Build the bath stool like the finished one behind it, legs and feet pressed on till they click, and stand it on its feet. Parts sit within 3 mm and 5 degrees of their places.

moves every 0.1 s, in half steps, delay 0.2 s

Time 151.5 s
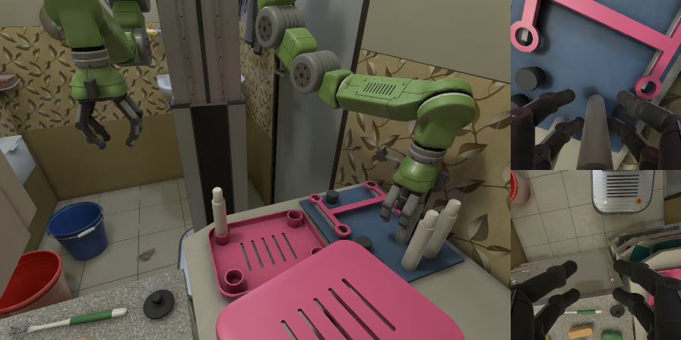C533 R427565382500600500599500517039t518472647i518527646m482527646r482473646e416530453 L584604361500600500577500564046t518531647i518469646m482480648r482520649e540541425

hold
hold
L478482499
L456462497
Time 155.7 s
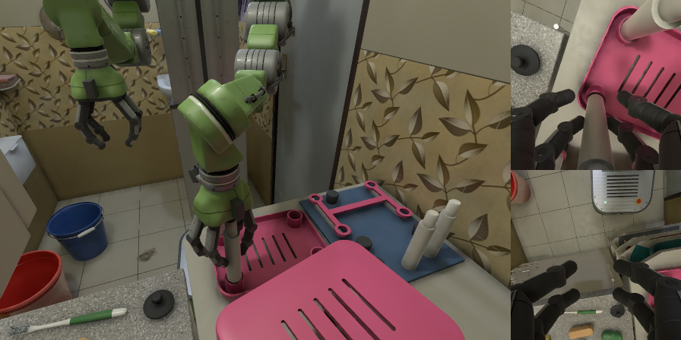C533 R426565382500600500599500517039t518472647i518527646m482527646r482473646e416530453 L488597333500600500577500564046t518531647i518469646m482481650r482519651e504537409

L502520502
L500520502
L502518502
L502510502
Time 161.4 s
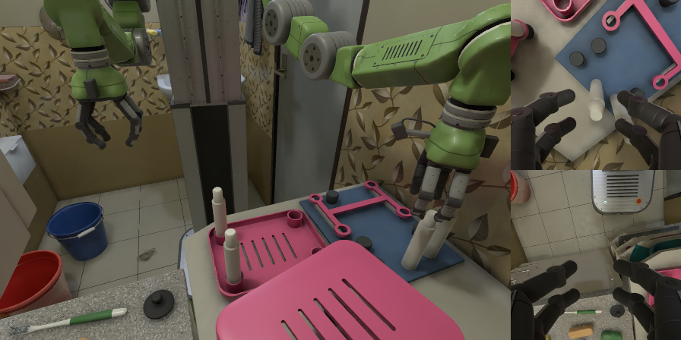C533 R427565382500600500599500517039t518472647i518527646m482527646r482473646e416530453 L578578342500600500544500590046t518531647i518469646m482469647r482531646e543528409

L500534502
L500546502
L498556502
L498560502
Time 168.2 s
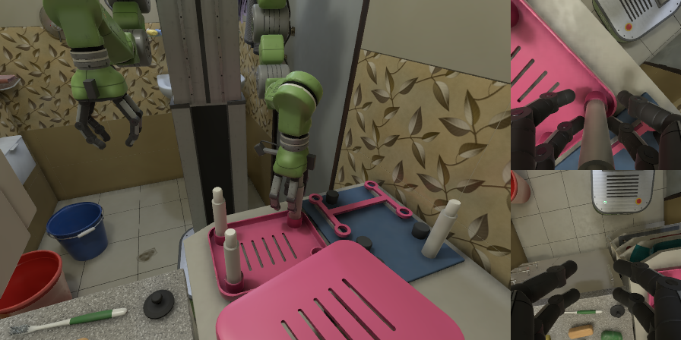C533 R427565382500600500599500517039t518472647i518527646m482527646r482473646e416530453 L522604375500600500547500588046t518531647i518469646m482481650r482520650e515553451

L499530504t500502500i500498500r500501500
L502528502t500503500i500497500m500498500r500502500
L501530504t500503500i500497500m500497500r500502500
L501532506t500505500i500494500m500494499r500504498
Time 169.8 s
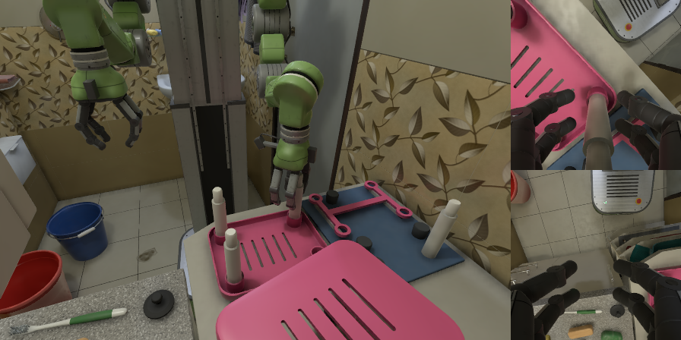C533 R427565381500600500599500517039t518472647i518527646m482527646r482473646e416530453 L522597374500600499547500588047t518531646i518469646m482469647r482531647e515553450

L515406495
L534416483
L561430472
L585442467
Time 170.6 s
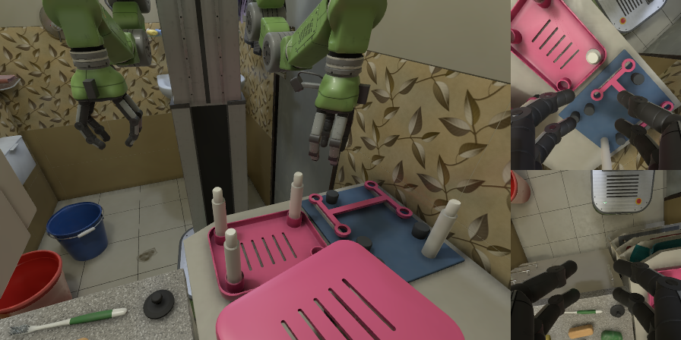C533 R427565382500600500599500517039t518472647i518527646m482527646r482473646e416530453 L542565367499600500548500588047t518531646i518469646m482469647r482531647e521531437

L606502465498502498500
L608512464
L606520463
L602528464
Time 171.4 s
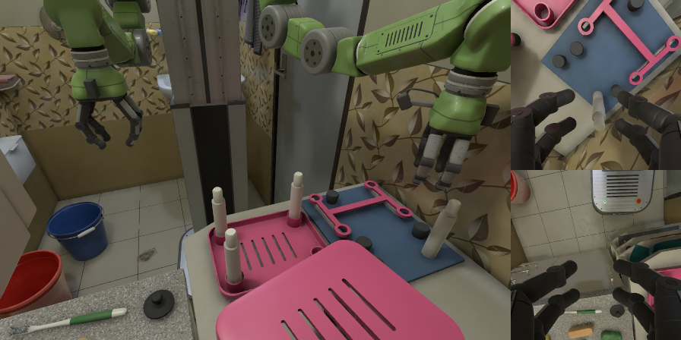C533 R427565382500600500599500517039t518472647i518527646m482527646r482473646e416530453 L585570352499600501549500587047t518531646i518469646m482469647r482531647e544527415

L522526492
hold
hold
hold
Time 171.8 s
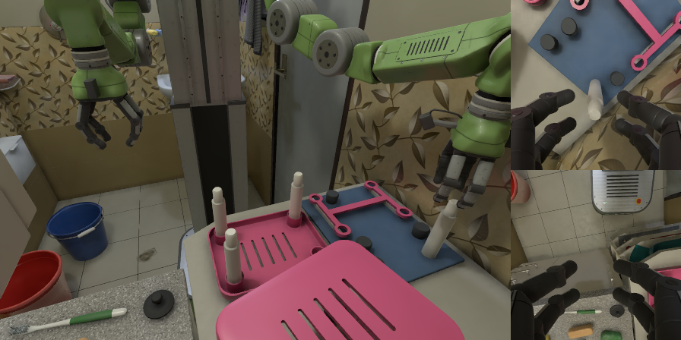C533 R427565382500600500599500517039t518472647i518527646m482527646r482473646e416530453 L594577349499600501549500587047t518531646i518469646m482469647r482531647e550527412

hold
hold
L496500501
hold
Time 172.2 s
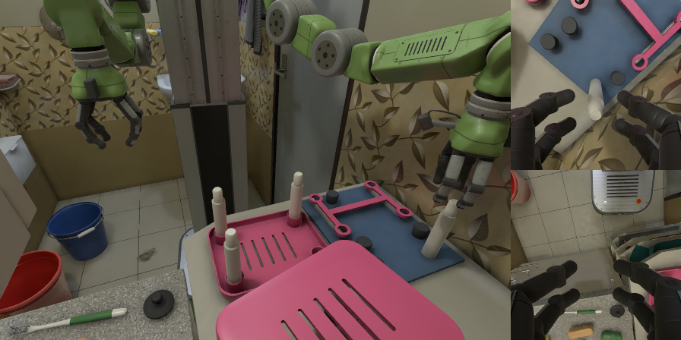C533 R427565382500600500599500517039t518472647i518527646m482527646r482473646e416530453 L593577349500600500549500587047t518531646i518469646m482469647r482531647e549527412

hold
hold
L498508502
L498518502
L500528502
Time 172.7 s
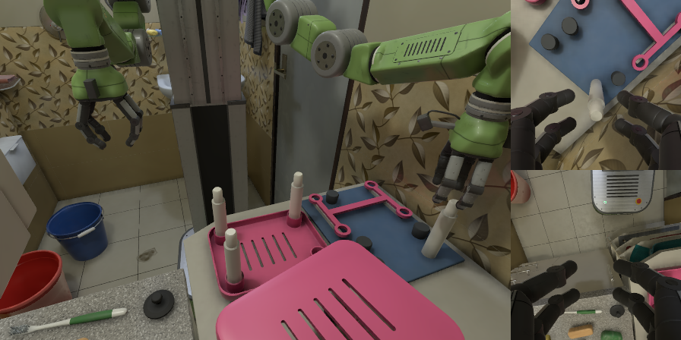C533 R427565382500600500599500517039t518472647i518527646m482527646r482473646e416530453 L593578349500600500549500587047t518531646i518469646m482469647r482531647e549527412

L500534502
L500546502
L498556502
L498560502
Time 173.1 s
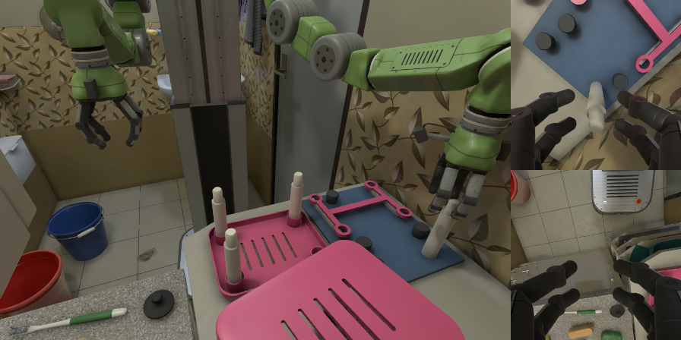C533 R427565382500600500599500517039t518472647i518527646m482527646r482473646e416530453 L593585349500600500549500587047t518531646i518469646m482469647r482531647e549529412

L498560502
L500552502
L497546503
L498530502
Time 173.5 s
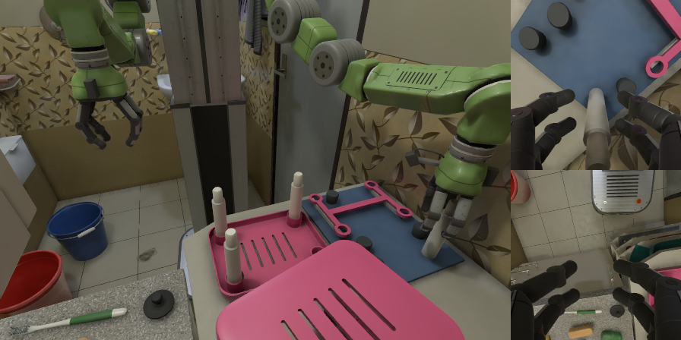C533 R427565382500600500599500517039t518472647i518527646m482527646r482473646e416530453 L593597349500600500549500587047t518531646i518469646m482469647r482531647e549533412

L498520502
L498510502
hold
hold
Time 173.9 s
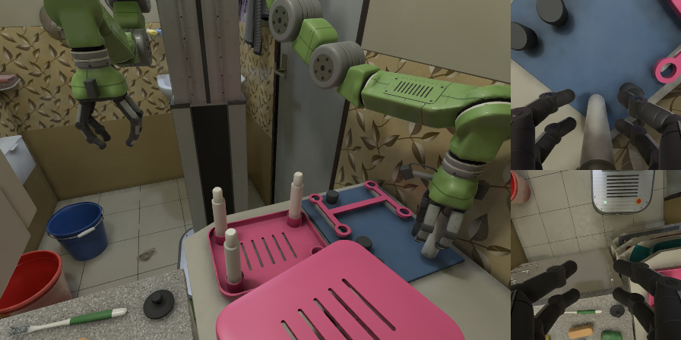C533 R427565382500600500599500517039t518472647i518527646m482527646r482473646e416530453 L593604349500600500549500587047t518531646i518469646m482469647r482531647e549534412

hold
hold
L499496504
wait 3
Lm500514501r500487501
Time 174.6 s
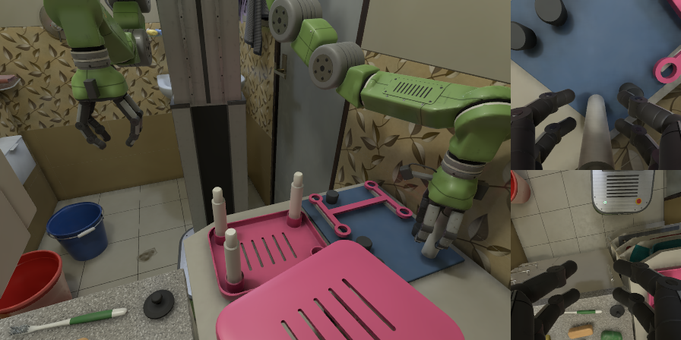C533 R427565382500600500599500517039t518472647i518527646m482527646r482473646e416530453 L593604349500600500549500587047t518531646i518469646m482469647r482531647e549534412

Lm500512502r500488502
Lm500513501r500487501
Lm500514498r500485498
Lm500517496r500484497
Lm500518496r500483497
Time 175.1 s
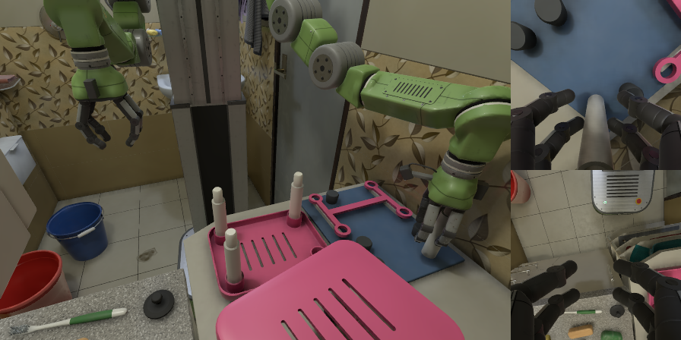C533 R427565382500600500599500517039t518472647i518527646m482527646r482473646e416530453 L593604349500600500549500587047t518531646i518469646m482480649r482521649e549534412

Lr500483496
Lm500517495
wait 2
L469476500
L439452499
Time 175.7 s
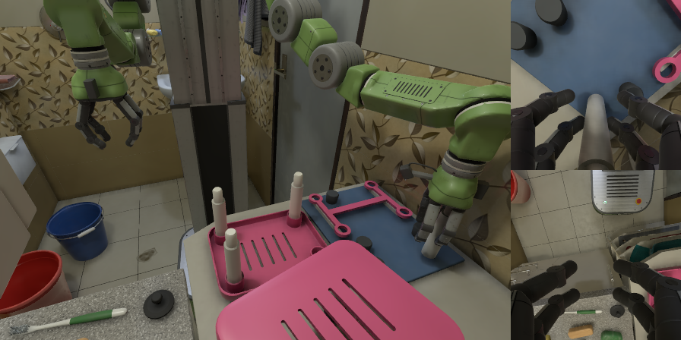C533 R427565382500600500599500517039t518472647i518527646m482527646r482473646e416530453 L593604349500600500549500587047t518531646i518469646m482481650r482520650e549534412

L417440497
L403440496
L395444496
L391454495
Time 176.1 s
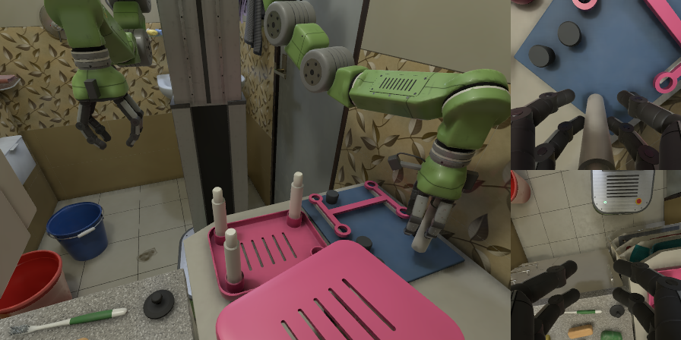C533 R427565382500600500599500517039t518472647i518527646m482527646r482473646e416530453 L583596349500600500549500587047t518531646i518469646m482481650r482520650e543537415

L389464495
L389472495
L391484495500502502500
L393496494
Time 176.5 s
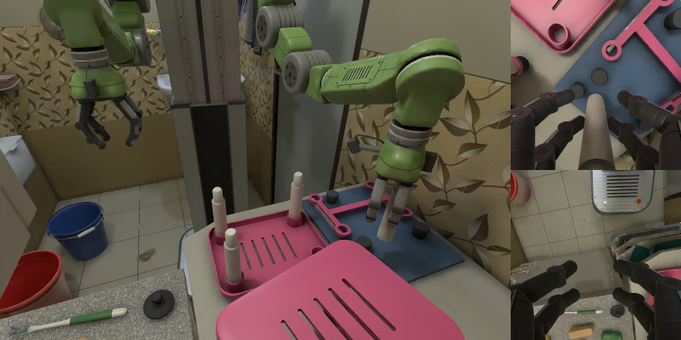C533 R427565382500600500599500517039t518472647i518527646m482527646r482473646e416530453 L561587347501600500549500587047t518531646i518469646m482481650r482520650e532539418

L405512496
L423524498
L445538499
L465540499
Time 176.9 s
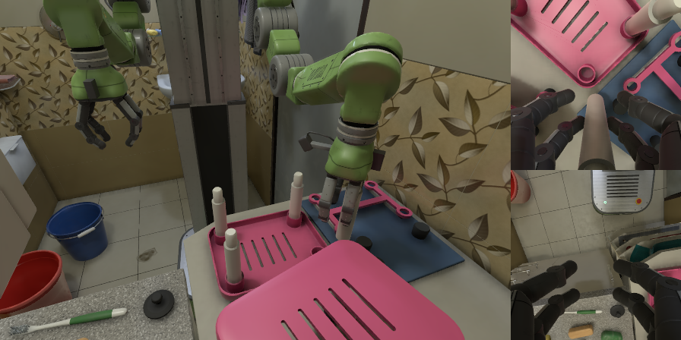C533 R427565382500600500599500517039t518472647i518527646m482527646r482473646e416530453 L539586346501600499550500587047t518531646i518469646m482481650r482520650e523542419

L484526501
hold
L500500502
L501498504500502500500
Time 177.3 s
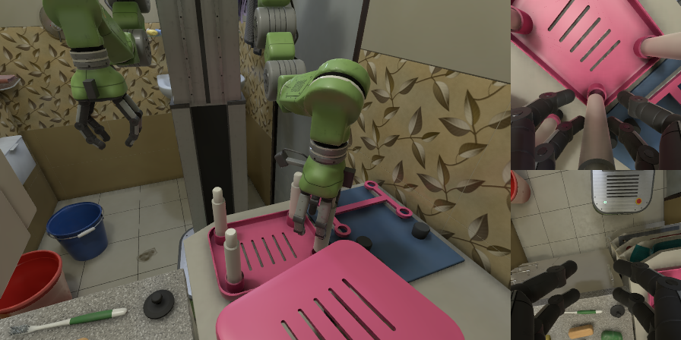C533 R427565382500600500599500517039t518472647i518527646m482527646r482473646e416530453 L531593345500600500550500587047t518531646i518469646m482481650r482520650e520545420

L499498504
L500498502
hold
hold
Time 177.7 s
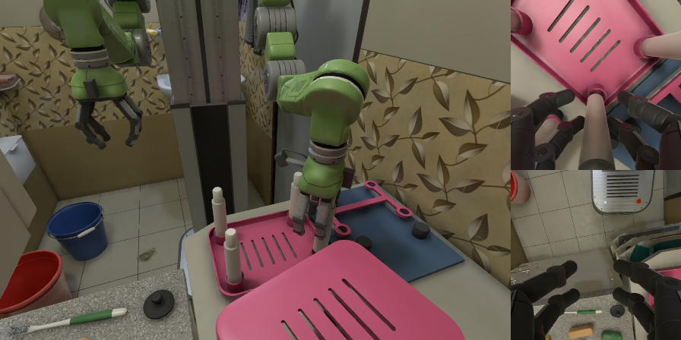C533 R427565382500600500599500517039t518472647i518527646m482527646r482473646e416530453 L531594345500600500551500586047t518531646i518469646m482481650r482520650e520545420

hold
L502500500
hold
L502498502
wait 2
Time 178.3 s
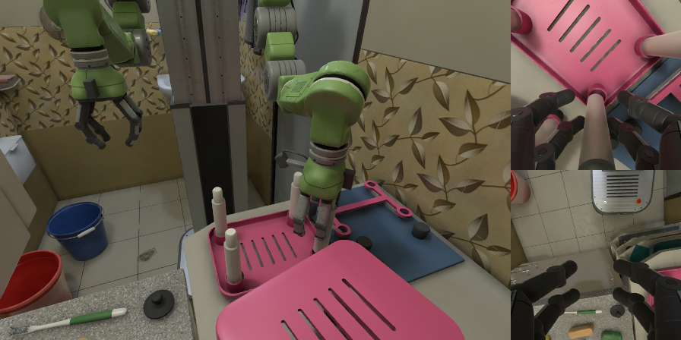C533 R427565382500600500599500517039t518472647i518527646m482527646r482473646e416530453 L531594345500600500551500586047t518531646i518469646m482481650r482520650e520545420

L499506504
L501514506
L501516506
L499512504
L500512502
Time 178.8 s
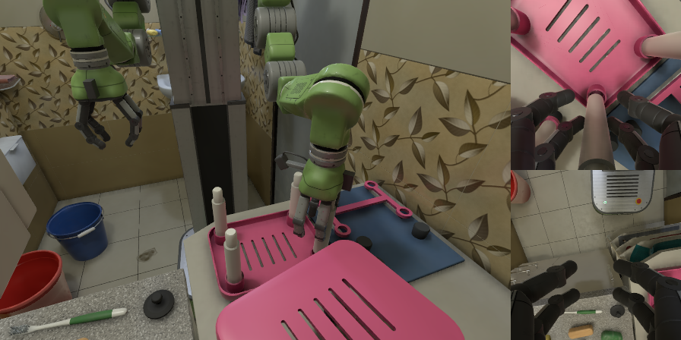C533 R427565382500600500599500517039t518472647i518527646m482527646r482473646e416530453 L531595345500600500551500586047t518531646i518469646m482481650r482520650e520545421

L500514502
L500516502
L500518502
L500520502
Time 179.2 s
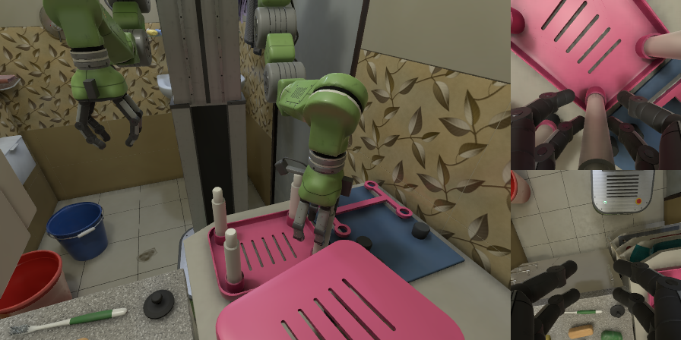C533 R427565382500600500599500517039t518472647i518527646m482527646r482473646e416530453 L531598346500600500551500586047t518531646i518469646m482481650r482520650e520546421

L500520502
L500512502
hold
L500498502
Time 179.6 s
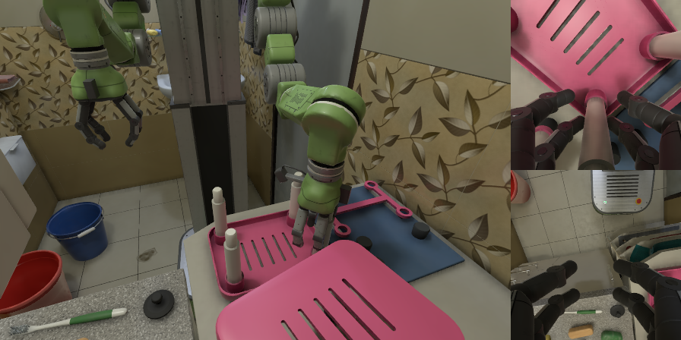C533 R427565382500600500599500517039t518472647i518527646m482527646r482473646e416530453 L531603346500600500551500586047t518531646i518469646m482481650r482520650e520547422

hold
hold
hold
L500506502m500509498r500491498
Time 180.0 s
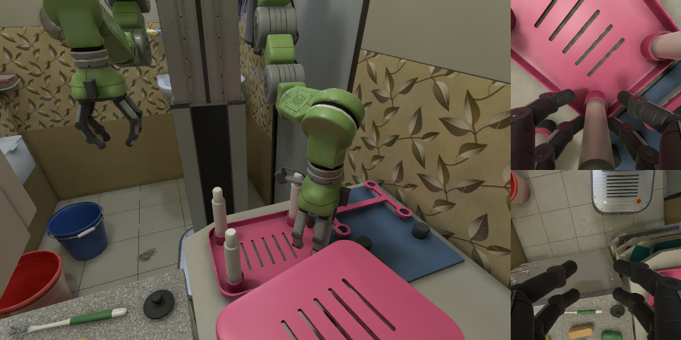C533 R427565382500600500599500517039t518472647i518527646m482527646r482473646e416530453 L531603346500600500551500586047t518531646i518469646m482481650r482520650e520547422

L500516502m500501500r500499500
L500522502t500501500i500499500m500499500r500501500
L499528504t500502500i500498500m500498500r500502500
L500524502t500503500i500497500m500498499r500502499
L499528506t500504500i500496500m500497499r500502499
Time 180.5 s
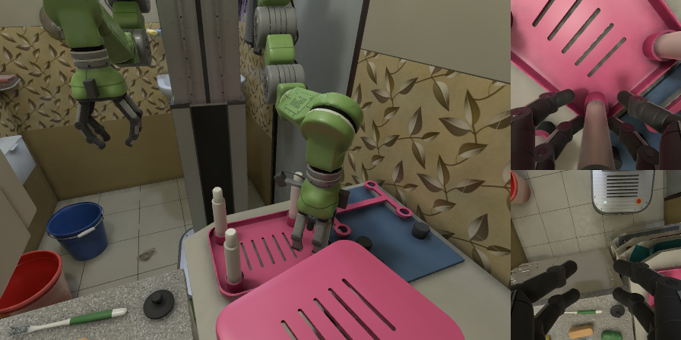C533 R427565382500600500599500517039t518472647i518527646m482527646r482473646e416530453 L531606346500600500551500586047t518531646i518468646m482480651r482521651e520548422

L498532508t500505500i500495500m500494498r500505497
L500534508t500502500i500498500m500492498r500508496
L500534508t500499500i500501500m500490498r500509497
Lt500497500i500503500m500493498r500506499
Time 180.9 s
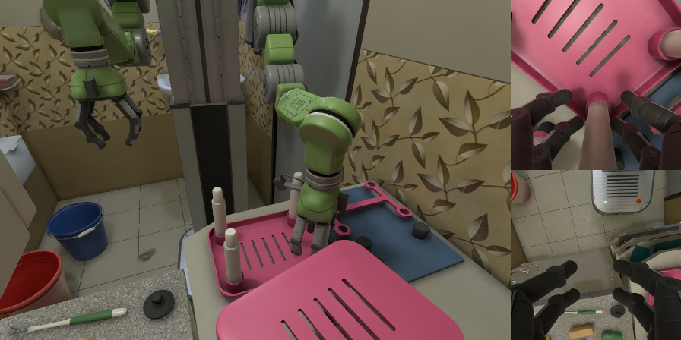C533 R426565382500600500599500517039t518472647i518527646m482527646r482473646e416530453 L531607345501600498551501586055t518535646i518465646m482477649r482524649e520548422

Lt500496500i500504500m500497499r500502500
Lt500496500i500504500
L500528510r500499500
L498498512
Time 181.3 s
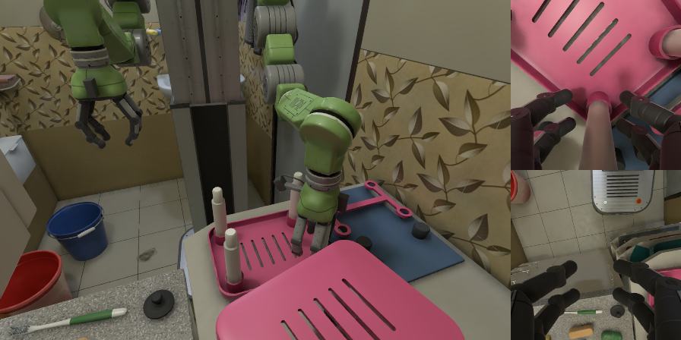C533 R426565382500600499599500517039t518472647i518527646m482527646r482473646e416530453 L531607344501600497551502586051t518533646i518467647m482468647r482532647e520548422

L498460510
L499422504
L500396502
L499392506500502500500
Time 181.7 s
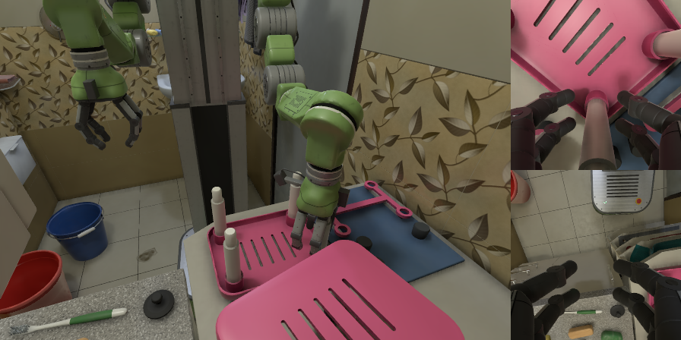C533 R427565381500600500599500517039t518472647i518527646m482527646r482473646e416530453 L531602345500600500551500586047t518531646i518469647m482468647r482531647e520548422

L501396504500506500500
L505408503502518500500
L511422504502530500500
L522440513502546500500
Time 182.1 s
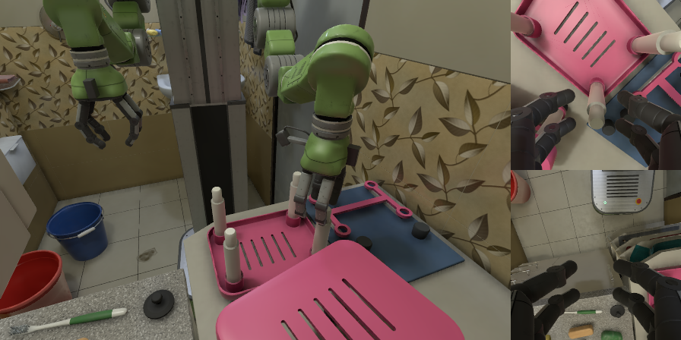C533 R427564382500600500599500517039t518472647i518527646m482527646r482473646e416530453 L531581346500600499553501584047t518531646i518469647m482468647r482531647e521542420

L530454523502556500500
L538470533500562500500
L545480540500566500500
L552492546500566498500
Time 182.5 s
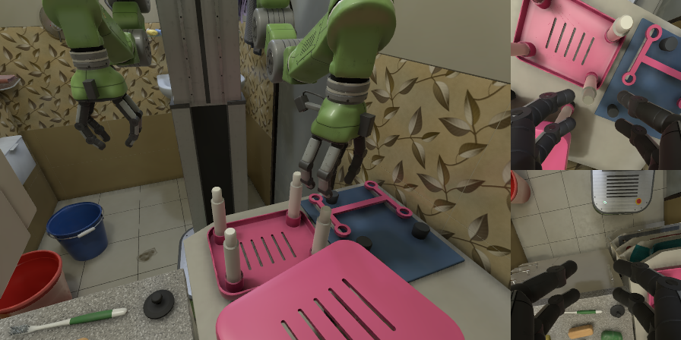C533 R427565381500600500599500517039t518472647i518527646m482527646r482473646e416530453 L536569349500600500579500561047t518531646i518469647m482468647r482531647e522533420

L555500549500566498500
L555510549500566498500
L555518549502566500500
L557524549502566500500
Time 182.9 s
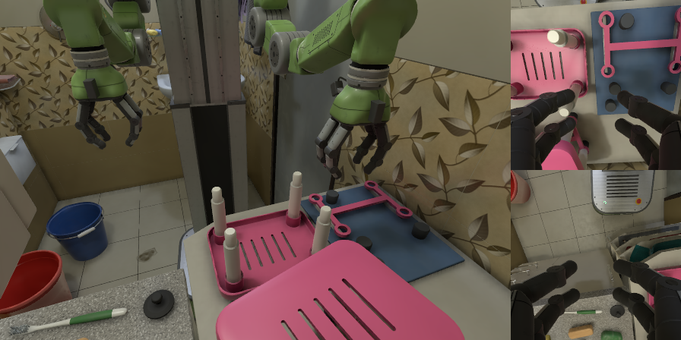C533 R427565382500600500599500517039t518472647i518527646m482527646r482473646e416530453 L547568358500600499598500518047t518531646i518469647m482468647r482531647e525530427

L557530549500566498500
L555536550500566498500
L553542550500566498500
L551546548500566500500
